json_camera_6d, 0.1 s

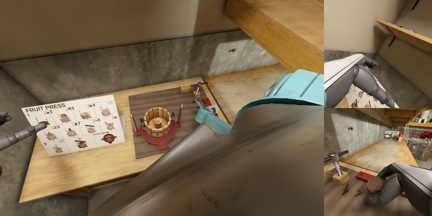R 272 5 871, -13 1 99, 97 -19 13, 51, tips 15 12 125, 21 79 126, 4 78 125. L -357 35 355, 24 -57 79, 97 21 -15, 96, tips 15 12 123, 21 -106 124, 4 -106 125. Base. Head -39 55. Camera 801, 0 -57 -82
{"right": {"position": [0.272, 0.005, 0.871], "rotation": [-0.191, -0.981, -0.012, 0.973, -0.191, 0.130], "gripper": 0.051, "thumb": [0.015, 0.012, 0.125], "index": [0.021, 0.079, 0.126], "middle": [0.004, 0.078, 0.125]}, "left": {"position": [-0.357, 0.035, 0.355], "rotation": [0.076, -0.797, -0.599, 0.967, 0.206, -0.151], "gripper": 0.096, "thumb": [0.015, 0.012, 0.123], "index": [0.021, -0.106, 0.124], "middle": [0.004, -0.106, 0.125]}, "base": [0.000, 0.000, 0.000], "head": [-0.686, 0.961]}

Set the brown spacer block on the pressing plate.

{"right": {"position": [0.272, 0.005, 0.871], "rotation": [-0.191, -0.981, -0.012, 0.973, -0.191, 0.130], "gripper": 0.045, "thumb": [0.015, 0.016, 0.125], "index": [0.021, 0.074, 0.126], "middle": [0.004, 0.078, 0.124]}, "left": {"position": [-0.357, 0.035, 0.355], "rotation": [0.076, -0.797, -0.599, 0.967, 0.206, -0.151], "gripper": 0.096, "thumb": [0.015, 0.012, 0.123], "index": [0.021, -0.106, 0.124], "middle": [0.004, -0.106, 0.125]}, "base": [0.000, 0.000, 0.000], "head": [-0.685, 0.961]}
